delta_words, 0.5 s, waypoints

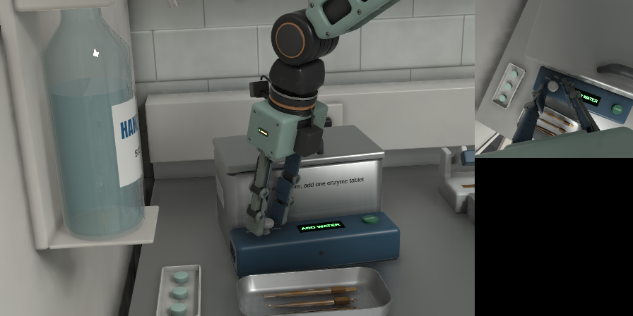R 27 428 948, -19 96 19, 71 0 70, 38. Camera 515, -1 34 94, 100 4 0

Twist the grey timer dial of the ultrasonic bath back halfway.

R right 25 up 78 near 26 tipaway 0 open 17
